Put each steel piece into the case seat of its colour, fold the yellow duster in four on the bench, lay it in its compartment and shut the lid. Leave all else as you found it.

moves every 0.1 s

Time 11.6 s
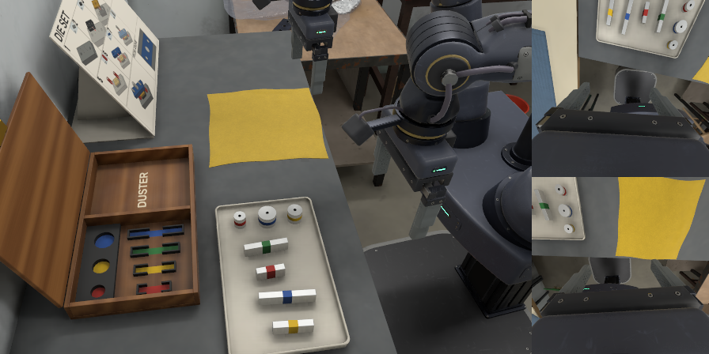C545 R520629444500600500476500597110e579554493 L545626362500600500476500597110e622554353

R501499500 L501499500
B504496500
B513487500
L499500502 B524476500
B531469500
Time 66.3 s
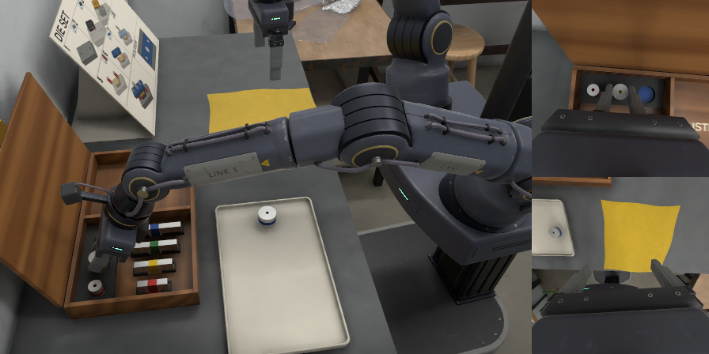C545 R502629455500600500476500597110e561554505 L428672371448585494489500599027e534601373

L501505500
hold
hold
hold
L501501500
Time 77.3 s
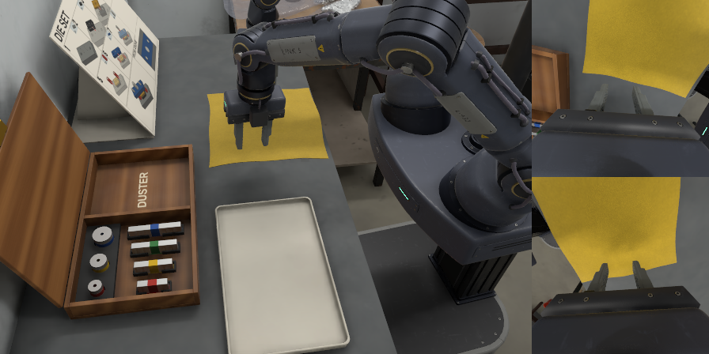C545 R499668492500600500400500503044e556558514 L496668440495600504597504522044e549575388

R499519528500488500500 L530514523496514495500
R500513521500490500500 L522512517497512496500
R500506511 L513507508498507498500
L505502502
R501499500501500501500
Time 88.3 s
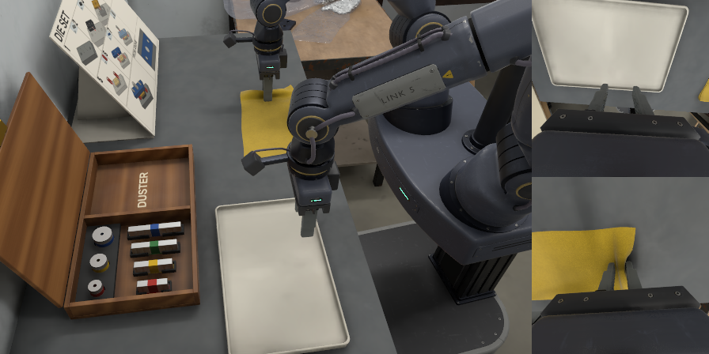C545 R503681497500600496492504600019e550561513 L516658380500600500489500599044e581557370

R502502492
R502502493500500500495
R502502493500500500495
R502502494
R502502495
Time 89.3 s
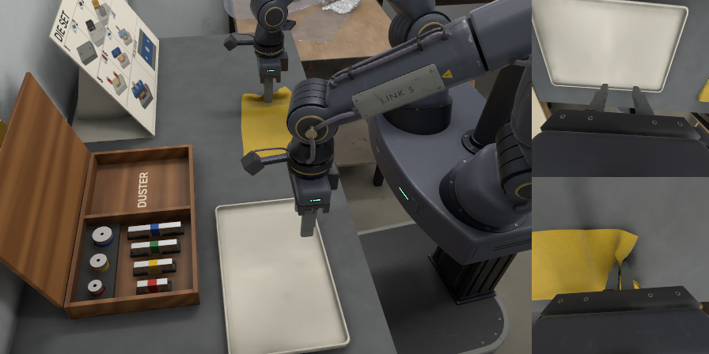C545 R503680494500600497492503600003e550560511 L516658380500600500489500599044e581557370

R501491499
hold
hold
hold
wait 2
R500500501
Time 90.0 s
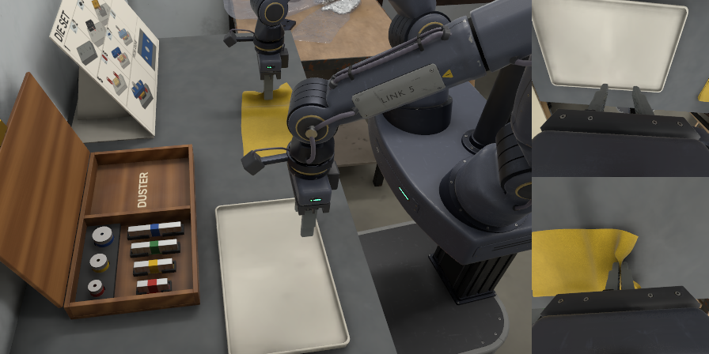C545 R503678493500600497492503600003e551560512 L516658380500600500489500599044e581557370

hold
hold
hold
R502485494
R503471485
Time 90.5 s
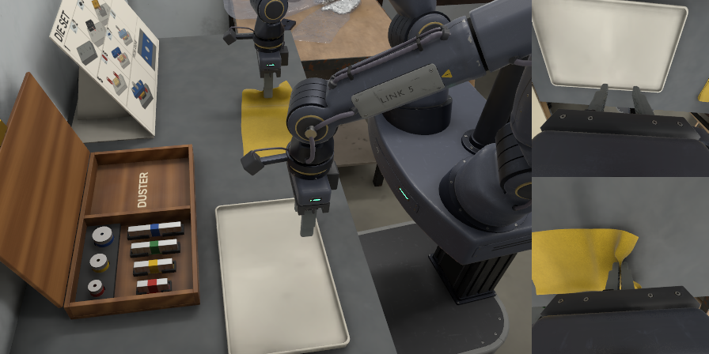C545 R503674492500600497492503600003e553559512 L516658380500600500489500599044e581557370

R504463474
R505464464501499500500
R505473455502499500500
R505485449503500500500
R506501447
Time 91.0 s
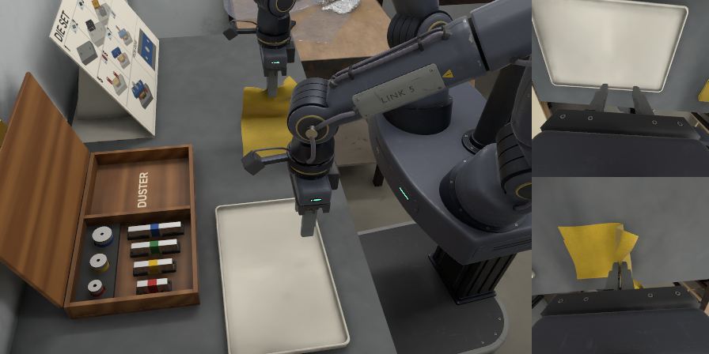C545 R505661471500600500492500600003e558556508 L516658380500600500489500599044e581557370

R506511449501500500500
R505517457504500500500
R504518467508500501500e479506461
R503518477512500502500
R503517483514500502500
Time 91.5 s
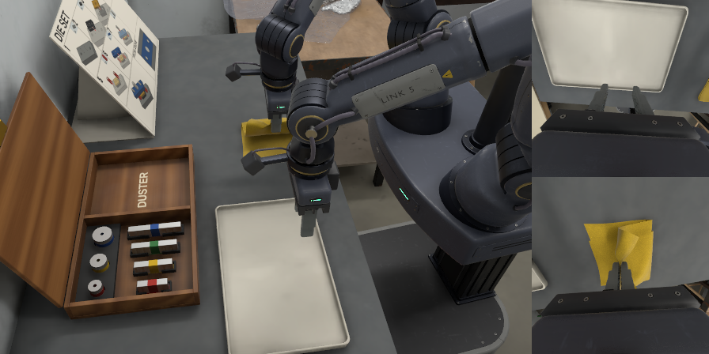C545 R507670453499599514492486599003e547559490 L516658380500600500489500599044e581557370

R502516487515500502500
R502516488515499502500
R502514490514499501500
R501512492512500501527
R501507494
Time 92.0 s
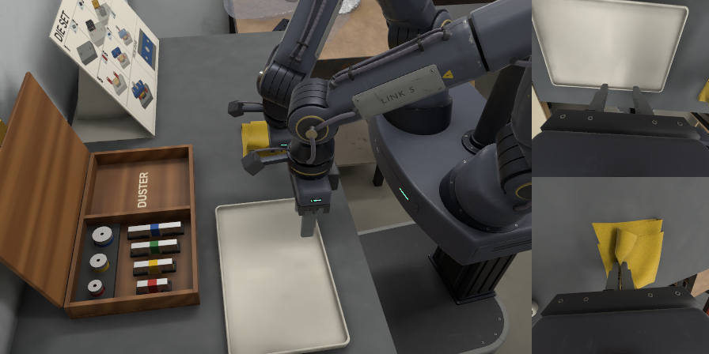C545 R507678447497593537492463593003e541565470 L516658379500600500489500599044e581557370

R501503497502500501533
R501499498
R501497498500500500500
R501494496
R501491496499500500500 L500500502500500501510
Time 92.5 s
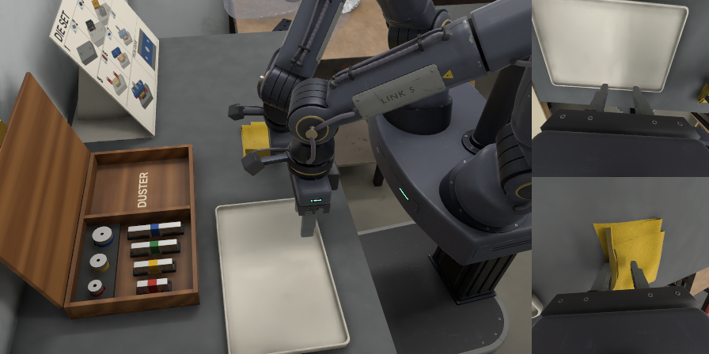C545 R507677445497593537492463592036e541566467 L516658380500600500489500599044e581557370

R502485496495500499500 L499500511500500502500
R501479498489500499500 L498500522499500504500
R501475507485500499500 L496501534499501505500
R501474519485500499500 L495502541499501506500
R500481534489500499500 L494502543498501507500
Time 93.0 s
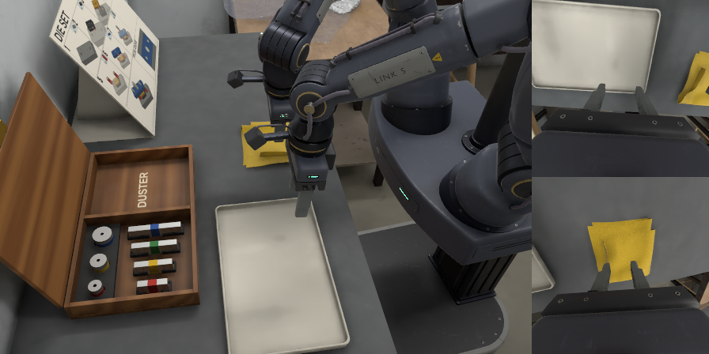C545 R507666449498598518492482598036e546559483 L514659394492600498489501599054e580556374

R499489547494500499500 L494501543498501507500
R499493554497500499500 L494501543499501507500
R500493554498500499500 L494502542499500507500
R500493555498500500500 L494502543499501507500
R500493554498500500500 L494501543499501507500
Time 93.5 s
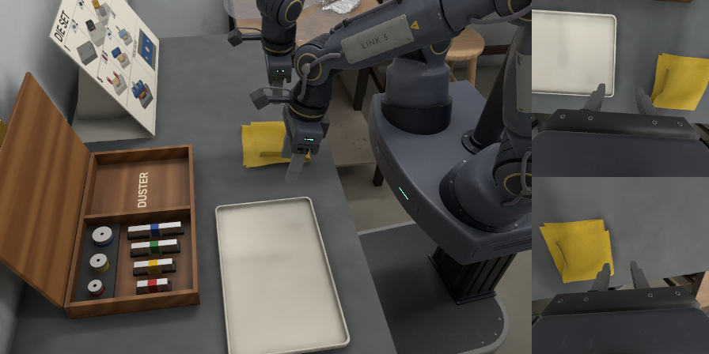C545 R507662476499599511491489599036e557555503 L511661416480598496491502600054e577556385

R500493556498500500500 L494501543499501507500
R500493555498500500500 L494502543499501507500
R500493554498500500500 L494502542499501507500
R499493554498500500500 L495502542499501507500
R499492553498500499500 L495502542499501507500
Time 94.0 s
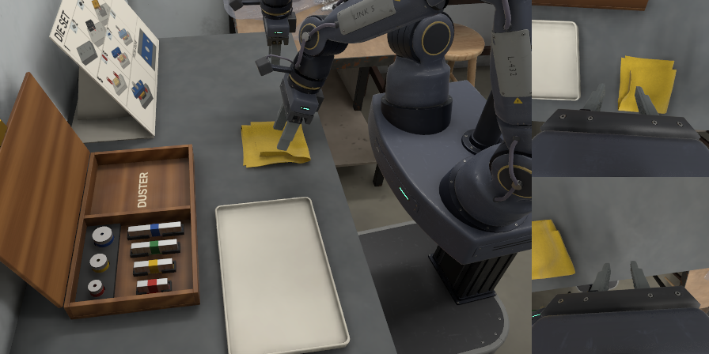C545 R507659505499600506491494599036e569554514 L508662439468595494491504600054e574557402

R500492553498500499500 L494502542499501507500
R500493553498500500500 L494505541499500507500
R500493555498500500500 L495509541499500506500
R499492555498500500500 L496514539
R499493553498500500500 L497518535500501502500
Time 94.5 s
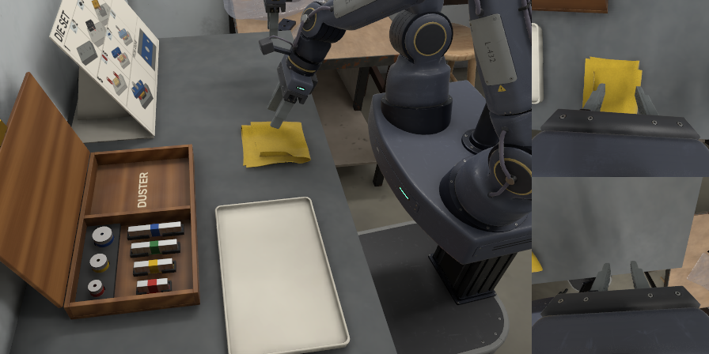C545 R506655534500600501491499600036e572555517 L505667460460591492491505600054e573563421

R500494544498500500500 L498517527
R501495534 L499513520
R501496520 L500507511
L501502503
hold
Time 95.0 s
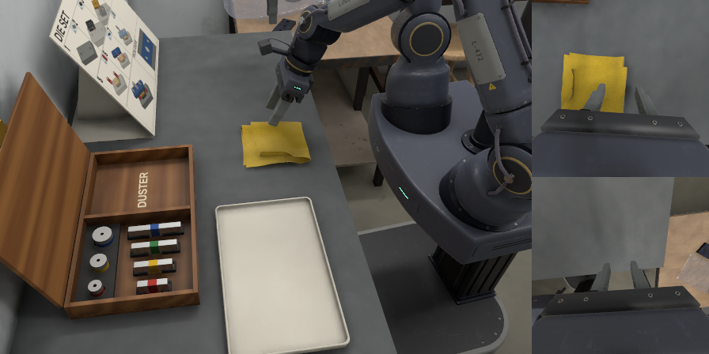C545 R506654546500600500491500600036e569556518 L504672467459591493492505600054e571568429

hold
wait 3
R501499498
hold
hold
hold
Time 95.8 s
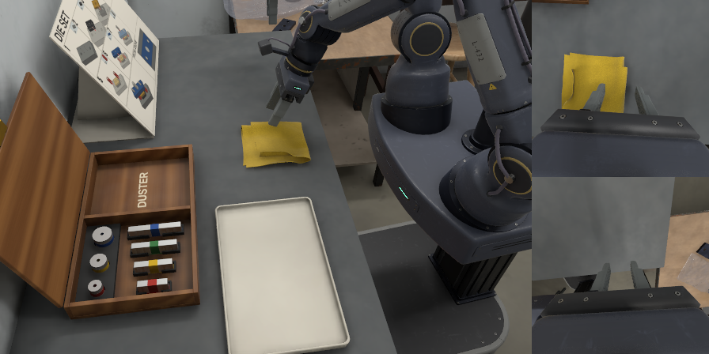C545 R506654545500600500491500600036e569556518 L504672467459591493492504600054e571568429

L501499493505499500500
L500498487511499501500
L499497481516499502500
L500497480518500502500
L500499481516499502500
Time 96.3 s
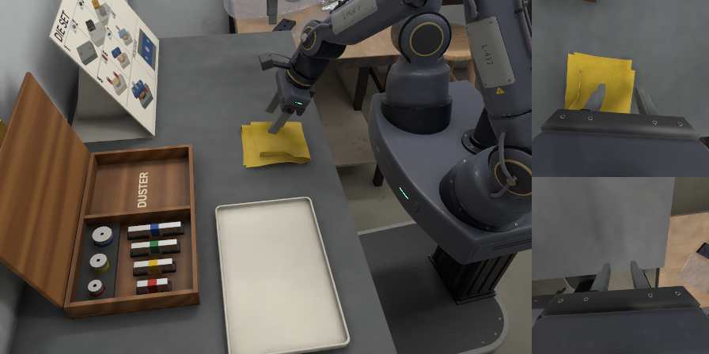C545 R506654545500600500491500600036e569556518 L504671461458590511491484598054e571563418

L500502485513499501500
L499509486
L498515485503500500500
L498513485
L497506484
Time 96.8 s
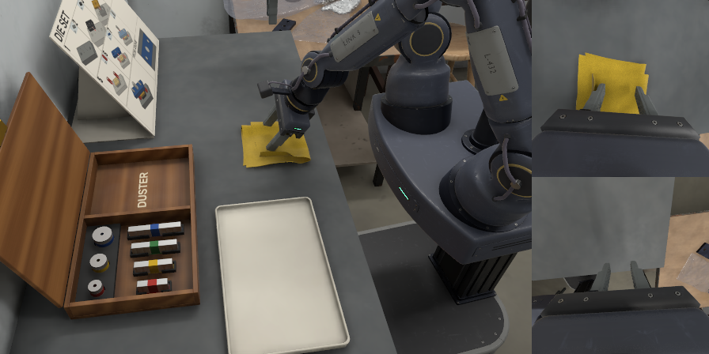C545 R506654545500600500491500600036e569556518 L503676453457588521490472596054e567563411

L497500483
L497499483
L497500482
L496499483
L497492484
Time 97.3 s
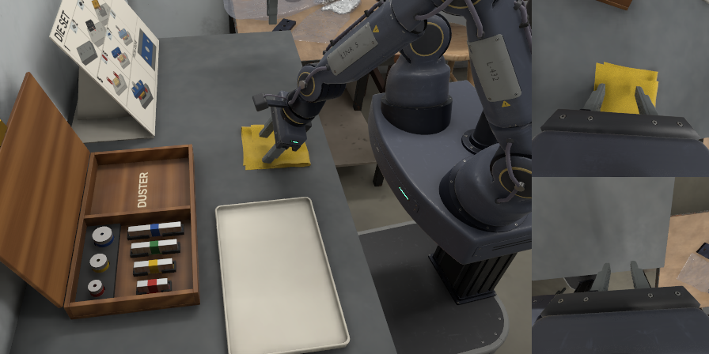C545 R506654545500600500491500600036e569556518 L500676445457588521490472596054e565563405

L498484487
L501476501
L503474517499500500500e510494496
L505482529494500500500e508498517
L507494535489500499500e504503537
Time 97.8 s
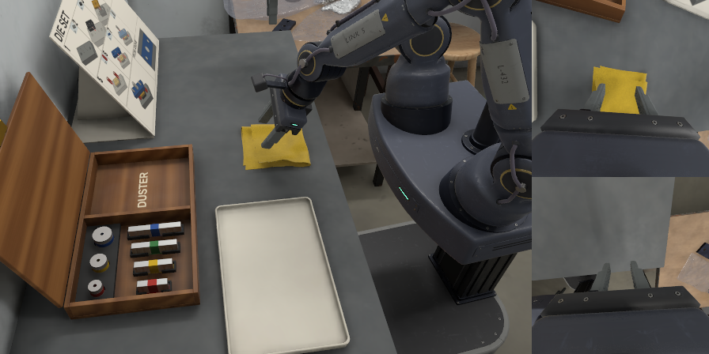C545 R506654545500600500491500600036e569556518 L500666448457588518490475596054e569560401

L508506537484500498500
L507511536482500498500
L506512531484500499500
L505509522488500499500
L504505513
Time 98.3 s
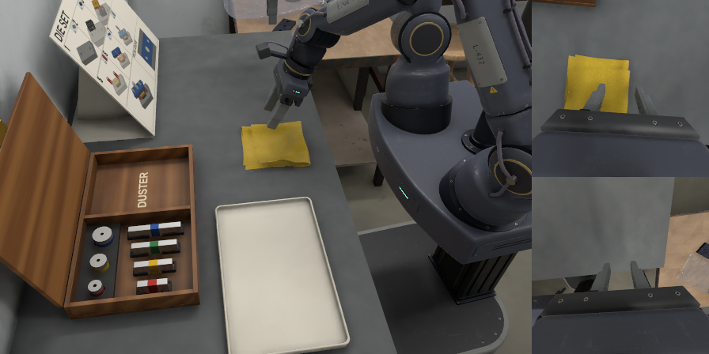C545 R506654545500600500491500600036e569556518 L504671465460591494490503599054e569567425

L502502504498500500500
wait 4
L501499499
hold
hold
L501508497
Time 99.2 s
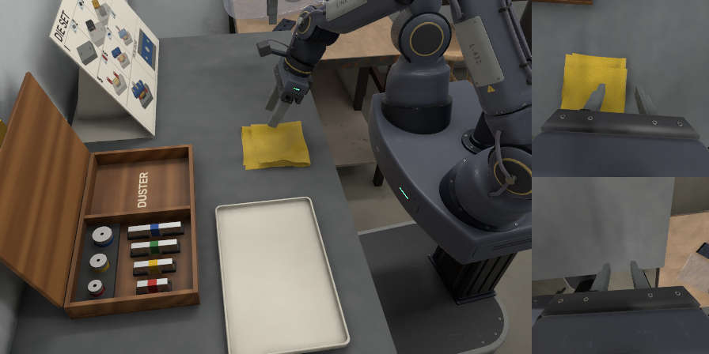C545 R506654545500600500491500600036e569556518 L504672466460591492490504599054e569568427

L501516496
L501518496
L501513498
L501509499
L501507499500500500489
